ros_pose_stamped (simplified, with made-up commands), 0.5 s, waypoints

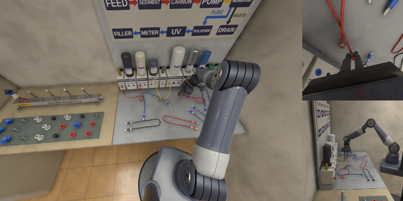R 564 170 58, -12 36 -92, -95 -32 0, 13. Base. Head 23 54. Camera 9 183 678, 54 23 -81, 39 -92 0
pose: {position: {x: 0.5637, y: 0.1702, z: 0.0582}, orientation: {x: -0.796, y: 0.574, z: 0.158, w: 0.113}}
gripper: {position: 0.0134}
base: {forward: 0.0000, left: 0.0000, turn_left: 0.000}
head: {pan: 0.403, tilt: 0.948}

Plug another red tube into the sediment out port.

pose: {position: {x: 0.5567, y: 0.0936, z: 0.2476}, orientation: {x: -0.796, y: 0.573, z: 0.159, w: 0.113}}
gripper: {position: 0.0004}
base: {forward: 0.0002, left: 0.0001, turn_left: 0.000}
head: {pan: 0.400, tilt: 0.946}
